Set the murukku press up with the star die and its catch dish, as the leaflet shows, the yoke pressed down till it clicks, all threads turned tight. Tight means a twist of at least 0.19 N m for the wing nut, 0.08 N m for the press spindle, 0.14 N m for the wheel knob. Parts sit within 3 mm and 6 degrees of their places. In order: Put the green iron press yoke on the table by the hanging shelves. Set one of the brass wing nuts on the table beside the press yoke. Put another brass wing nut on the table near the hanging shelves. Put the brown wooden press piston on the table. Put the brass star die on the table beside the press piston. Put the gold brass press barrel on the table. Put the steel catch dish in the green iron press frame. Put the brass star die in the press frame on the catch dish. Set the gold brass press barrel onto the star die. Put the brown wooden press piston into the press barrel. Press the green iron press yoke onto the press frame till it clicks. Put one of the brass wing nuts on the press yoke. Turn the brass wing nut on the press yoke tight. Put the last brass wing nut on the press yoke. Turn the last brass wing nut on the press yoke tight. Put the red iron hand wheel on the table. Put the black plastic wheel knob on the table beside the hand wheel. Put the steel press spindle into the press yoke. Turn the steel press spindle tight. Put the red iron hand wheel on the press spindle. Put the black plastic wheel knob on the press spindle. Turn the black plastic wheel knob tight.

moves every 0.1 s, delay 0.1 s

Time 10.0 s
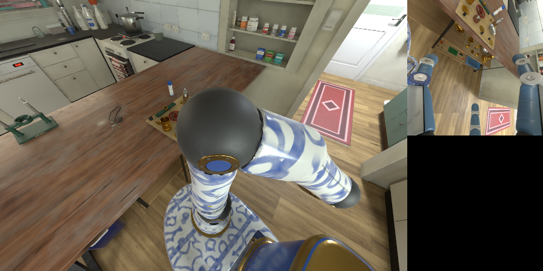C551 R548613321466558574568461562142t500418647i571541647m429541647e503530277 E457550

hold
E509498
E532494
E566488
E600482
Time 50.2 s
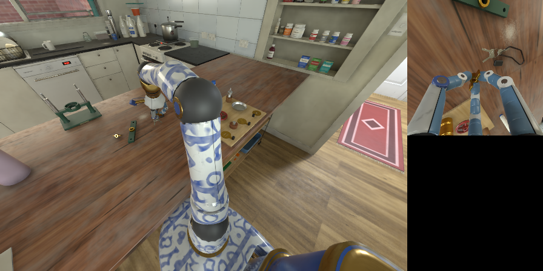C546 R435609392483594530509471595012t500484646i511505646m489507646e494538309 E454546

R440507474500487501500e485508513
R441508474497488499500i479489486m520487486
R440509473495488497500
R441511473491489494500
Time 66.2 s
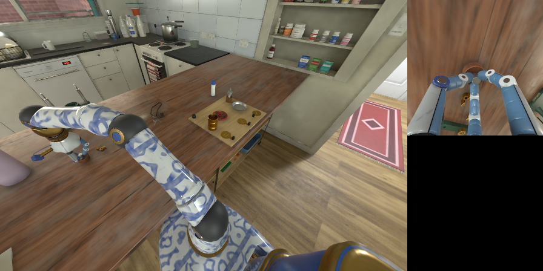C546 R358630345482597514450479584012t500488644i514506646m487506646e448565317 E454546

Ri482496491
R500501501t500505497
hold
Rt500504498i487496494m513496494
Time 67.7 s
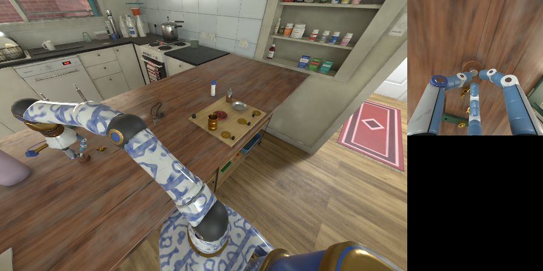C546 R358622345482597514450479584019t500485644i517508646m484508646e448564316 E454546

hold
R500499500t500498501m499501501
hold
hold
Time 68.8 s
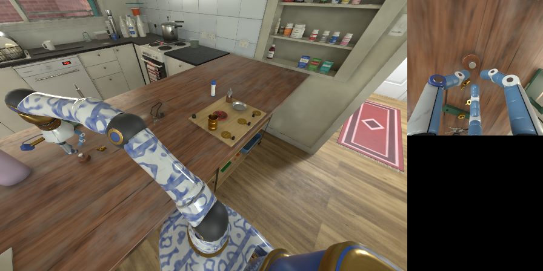C546 R361615347482597514450479584025t500479646i518510646m482510647e449563316 E454546

R547482535499512502500e539476510
R551486536499516503500e543476508
R554490536499519504500
R555491535499520504500
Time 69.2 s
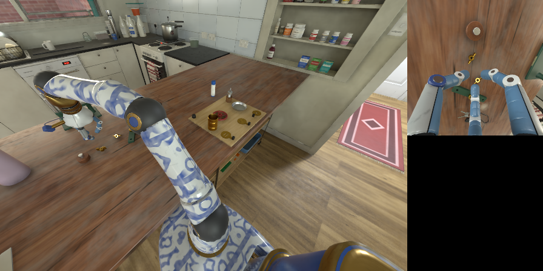C546 R379607360481597517466478591026t500479646i518510646m482511647e465553319 E454546

R556493534499521505500
R557495534499523505500
R557496532499524506500
R557496531499525506500
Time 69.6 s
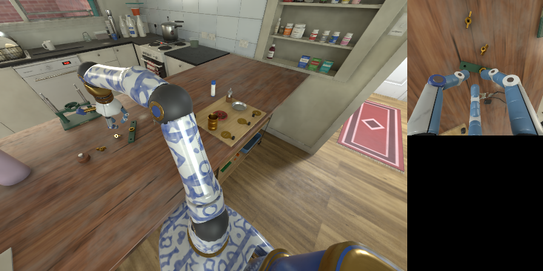C546 R402605375480595522497477597026t500479646i518510646m482511647e482543315 E454546

R559497530499526505500
R559498529499527505500
R559498528498527504500
R560498527498528504500
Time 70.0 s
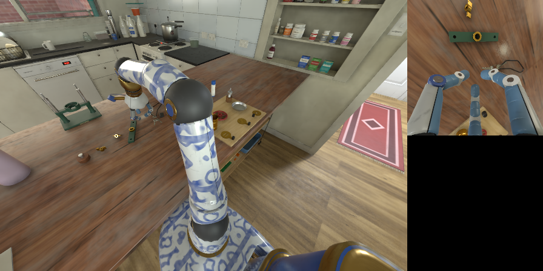C546 R427603388480594528535480592026t500479646i518510646m482511647e492538309 E454546

R561499526498528504500
R560500525498528504500e514498499
R561500525498529504500
R562500524498529504500
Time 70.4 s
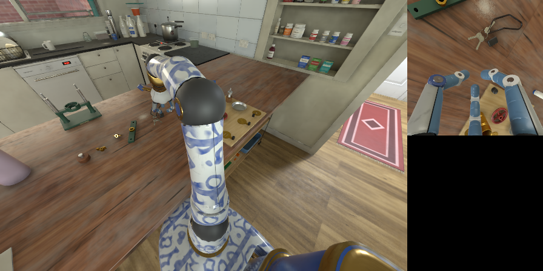C546 R452603399486594532569486571026t500479646i518510646m482511647e498537307 E454546

R561500521499529505500
R562501520499529505500
R562501519499528504500
R563502519499528504500
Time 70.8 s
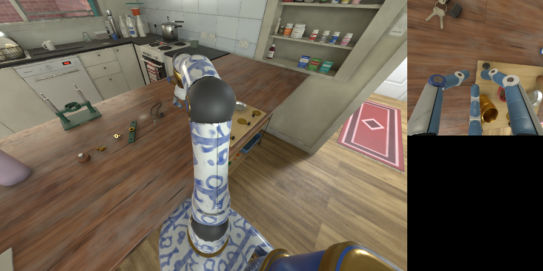C546 R478603408493594534593494536026t500479646i518510646m482511647e502537308 E454546

R563502517499527504500
R564502516499527504500
R565503515499526503500
R563504514499525503500e516510518
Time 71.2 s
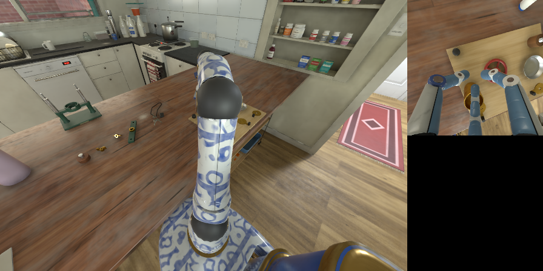C546 R505604415501594533600501496026t500479646i518510646m482511647e507539313 E454546

R563504512499524503500e519512518
R564505511500522503500
R565506510500521503500
R565507509500520503500
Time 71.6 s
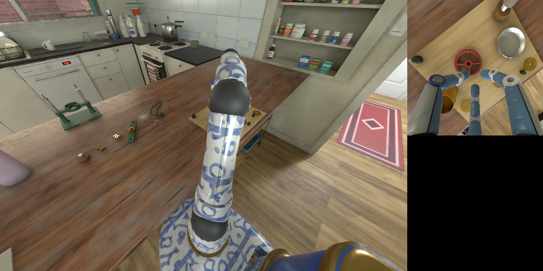C546 R532606420507595530593505463026t500479646i518510646m482511647e514544321 E454546

R564509508501518503500
R563512506502516503500
R562516504502511502500
R556520502501507501500
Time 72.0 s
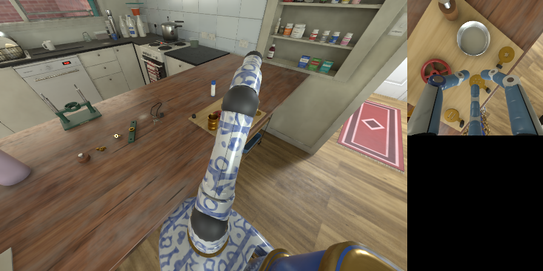C546 R560610423510595529579510439026t500479646i518510646m482511647e524552329 E454546

R540522501501503500500
R524522501
R510514500
R503505500
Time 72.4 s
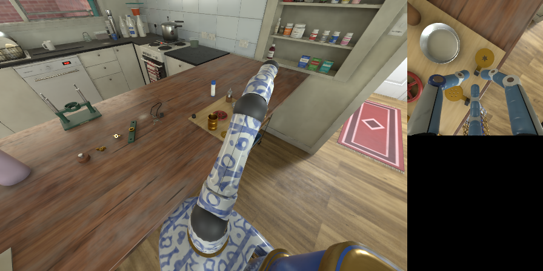C546 R577619423510595529575512435026t500479646i518510646m482511647e533560334 E454546

hold
R500500500
hold
hold
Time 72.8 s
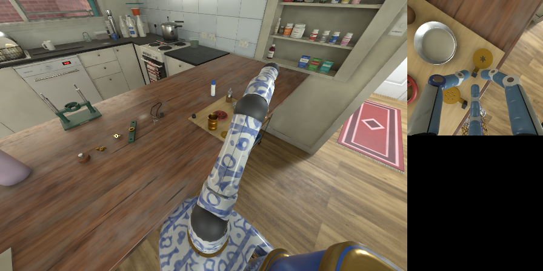C546 R578620424510595529575512435026t500479646i518510646m482511647e533560333 E454546

hold
hold
R500509499
R500519498
R500522498
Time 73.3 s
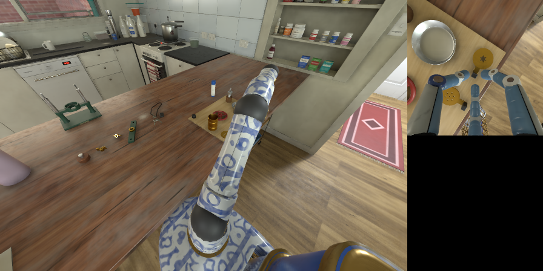C546 R578623423510595529575512435026t500479646i518510646m482511647e533560333 E454546

R500518499
R500515499
R500514500t500502500i498499500m503498500
R500509500500501500500t500505500i496498500m505497500
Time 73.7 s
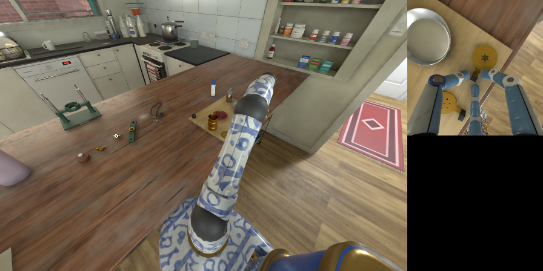C546 R578630423510595529575512435026t500479646i518510646m482511647e533560333 E454546

R500503500
Rt500505500i496498500m505497500
Rt500505500i496498500m505497500
Rt500500499i496498500m501499499
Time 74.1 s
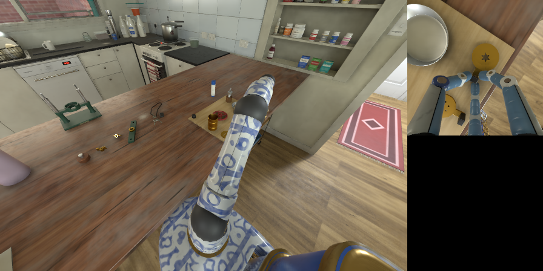C546 R578632423511595529574512434016t500484647i514508647m487508647e533560334 E454546

Rt500501500i499499500m502499499
Rt500505498i494497497m508496496
Rt500509496i491495494m512493494
hold
Ri491495495
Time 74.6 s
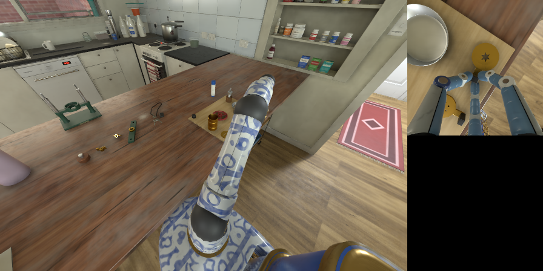C546 R578632423511595529574512434012t500486646i513507647m488507647e533560334 E454546

Rm510495495
R500498500t500506497
R500492500i490495495
R500484500
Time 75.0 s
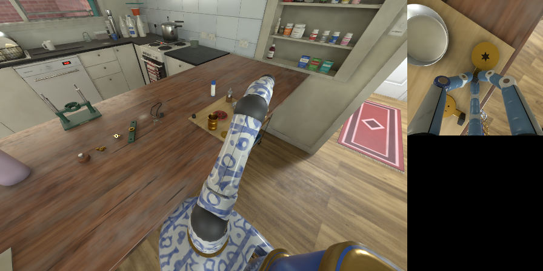C546 R578632423511595529574512434012t500487646i513507646m489506647e533560334 E454546

R500478500
R499477499
R499477500t500508497i488493494m512494494
R500479500t500509496i487492493m513493493
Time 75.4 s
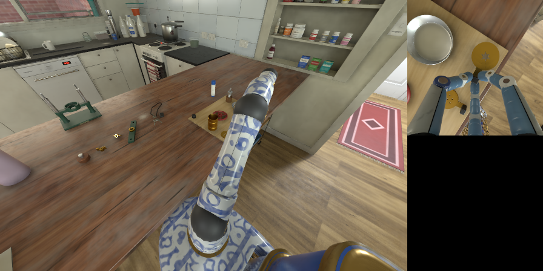C546 R578624423511595529574512434012t500487646i513507646m489506647e532559333 E454546

R500487500i486492492m514493492
hold
R500499500
hold
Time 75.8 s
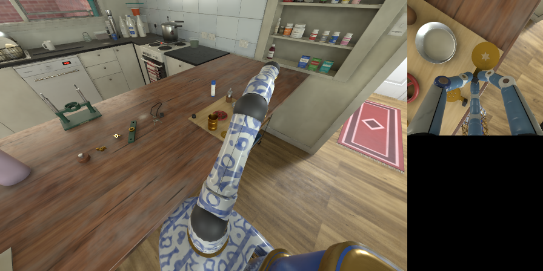C546 R578618423511595529574512434011t500487646i513507646m489506646e532559333 E454546

R499498500
R493491500
R483483500500499500500
R466480498e486484490
R451482497500498500500
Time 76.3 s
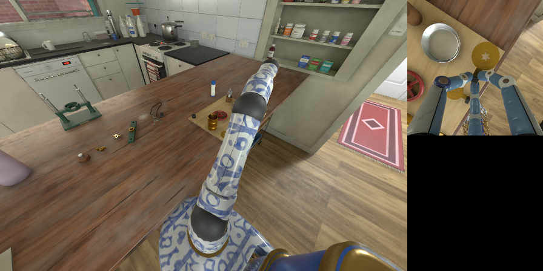C546 R575615423511595529575512435011t500487646i513507646m489506646e530558332 E454546

R441486496499495499500
R436489494498491499500
R435492492499489499500
R436493491499487499500
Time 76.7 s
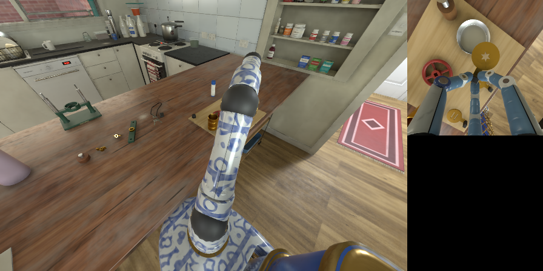C546 R552609421510595529579510440011t500487646i513507646m489506646e520548326 E454546

R435495489500486499500
R435496488501485499500
R435496486501484499500
R436497486501483500500
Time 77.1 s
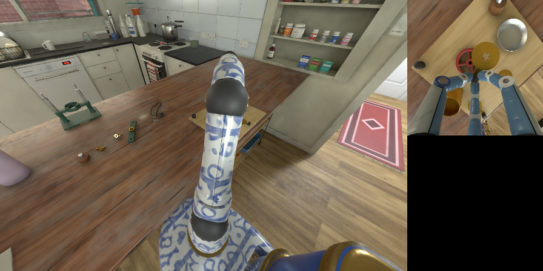C546 R524607417506595531590509457011t500487646i513507646m489506646e510541317 E454546

R437498485501483500500t500510495i486493492m513494493
R437499483501482499500
R437499483501481499500
R437499482501481499500
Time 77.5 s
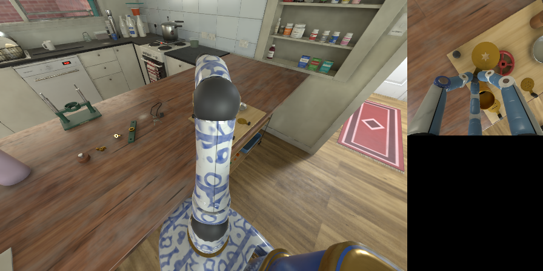C546 R497606411499594534598508481011t500487646i513507646m489506646e504537309 E454546

R438499480500481499500e493497492
R438499479500481499500e494498495
R439501478500480499500
R438501477500480499500
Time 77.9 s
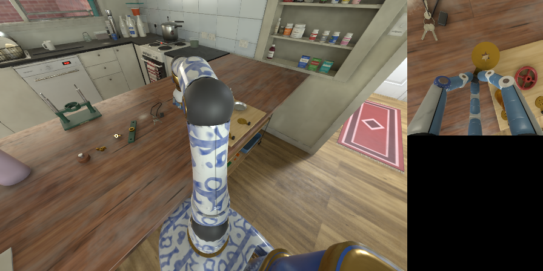C546 R468606402491594533599505512011t500487646i513507646m489506646e499536305 E454546

R439501476500481499500
R439501475500481499500
R440502474499481499500
R440502472498481499500
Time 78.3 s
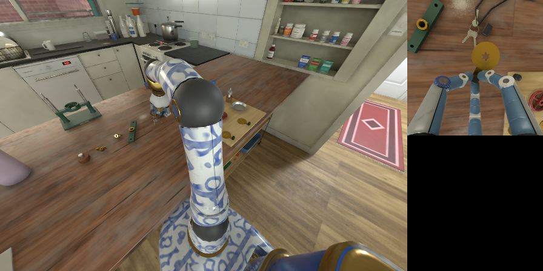C546 R445607393485594530593503536011t500487646i513507646m489506646e495536305 E454546

R442503472497481500500
R441503471496481500500
R442504470495482500500
R443505469494483500500e479514520
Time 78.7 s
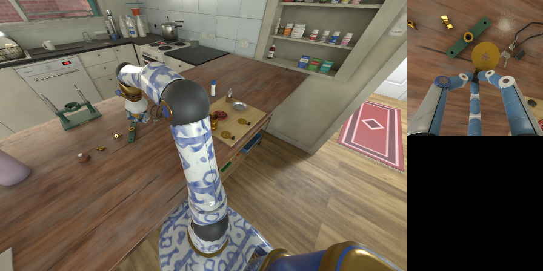C546 R420608381480596522580503560011t500487646i513507646m489506646e489539309 E454546

R444505468494484501500e477516520
R445506468495486501500e474517516
R445507465496487502500
R446508464497488502500
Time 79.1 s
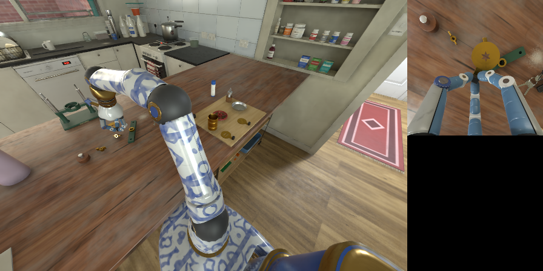C546 R396610368477597509564509576011t500487646i513507646m489506646e478545317 E454546

R447510463498490502500
R448512462499493501500
R450514462
R451517460
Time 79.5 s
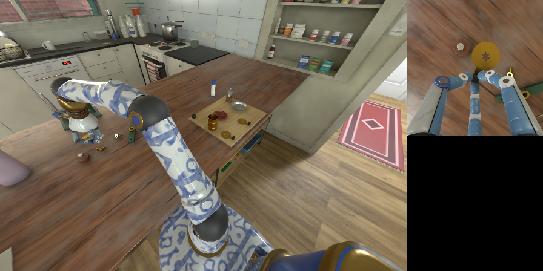C546 R373615352475597502552512584011t500487646i513507646m489506646e463553318 E454546

R455522461
R461526465e471520491
R472528475e480517495
R484526485
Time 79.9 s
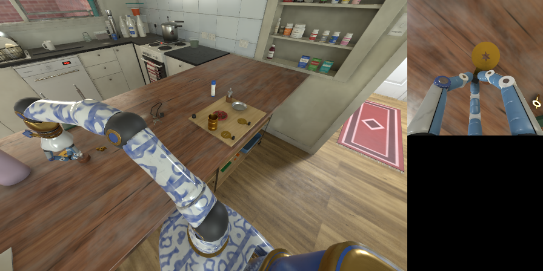C546 R354624336475597502552512585011t500487646i513507646m489506646e449562314 E454546

R494516494t501509496i485493491m513495493
hold
hold
R500499500500500501500
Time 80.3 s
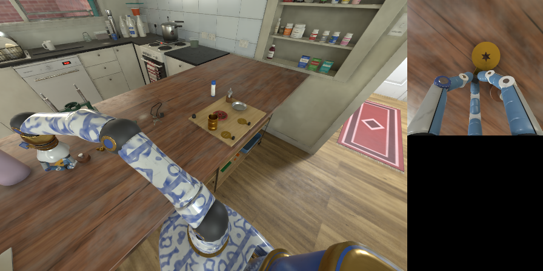C546 R350631332475597502552512585011t500487646i512507646m489506646e445565313 E454546

hold
hold
hold
R500505501499500499500
R500509501
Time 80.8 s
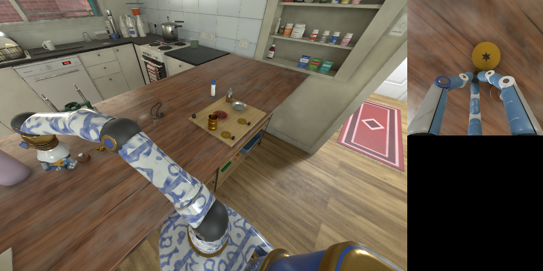C546 R350631332474596502552512585011t500487646i512507646m489506646e445565313 E454546

R500510500499500499500
R500507500
R500504500
hold
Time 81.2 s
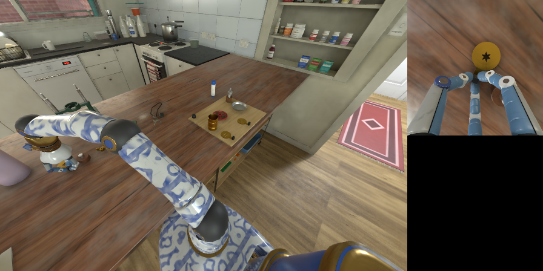C546 R350635332475597501552513584011t500487646i512507646m489506646e444567314 E454546

hold
Rt501507497i489495494m510496495
Rt500502499i496498498m504499498
Rt500499500i501500500m499500500
Rt500499500i501501500m499501500
Rt500498500i501501500m498501500
Rt500498500i501501500
Rt500496500i503502500m497502500
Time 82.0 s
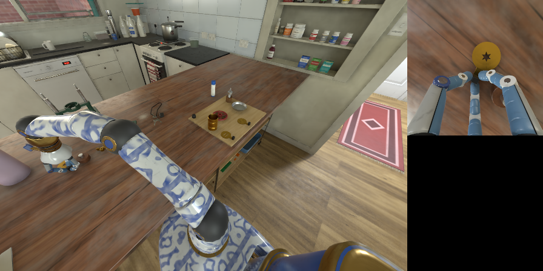C546 R350635332475597501552513584015t500485646i515508646m487507646e444567314 E454546

Rm496503500
Ri501501500
Rm496503501
R500498500m497502501
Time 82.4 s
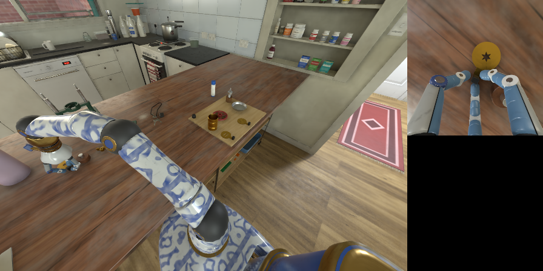C546 R350635332475597501552513584021t500481646i517509646m485509646e444567314 E454546

R500489500
R500480500
R501474499
R501475499t500499500
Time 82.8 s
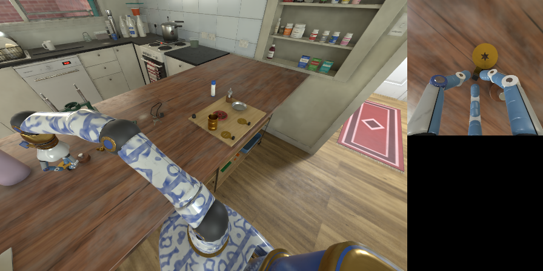C546 R350630332475597501552513584023t500481646i516509646m482510647e444566313 E454546

R500483500i501500500
hold
hold
R500499500
